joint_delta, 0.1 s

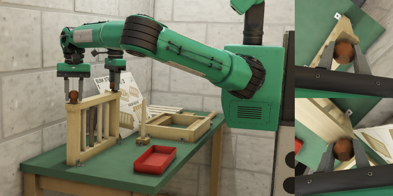R joints 102 21 -90 88 -80 95 -158, 609 -43 246, 0 0 -100, 71 -70 0, 33. L joints 115 43 -112 87 108 -87 148, 649 285 244, 0 0 -100, 95 30 0, 34. Torso joints 585. Camera 69 1591 475, 23 -96 -16, -97 -24 3

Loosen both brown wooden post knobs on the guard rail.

R500500499501500500502523 L500500500500501500500520
